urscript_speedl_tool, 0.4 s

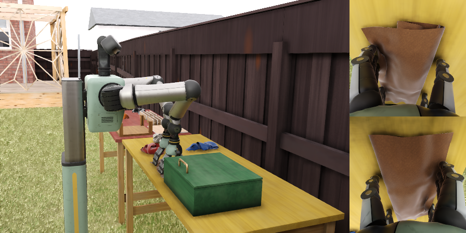R 1 614 1743, -1 100 0, -95 -1 -31, 126, tips 0 -75 145, 23 74 147, 0 73 147, -23 74 147. L -40 614 1881, -2 100 0, 95 2 31, 126, tips 0 76 145, 23 -73 147, 0 -74 147, -23 -73 147. Base. Camera 634, 0 18 98, 100 -1 0

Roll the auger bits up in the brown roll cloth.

speedl(in_tool([-0.001, -0.007, -0.019, 0.00, 0.03, 0.00]), a=5) # right
rq_move(45) # right
set_thumb([0.000, 0.034, -0.001]) # right
set_index([0.000, -0.033, -0.002]) # right
set_middle([0.000, -0.033, -0.002]) # right
set_ring([0.000, -0.035, -0.001]) # right
speedl(in_tool([0.000, 0.005, -0.015, 0.00, 0.00, 0.00]), a=5) # left
rq_move(44) # left
set_thumb([0.000, -0.032, -0.001]) # left
set_index([0.000, 0.033, -0.002]) # left
set_middle([0.000, 0.033, -0.002]) # left
set_ring([0.000, 0.033, -0.002]) # left
set_base([0.000, 0.000, 0.000])
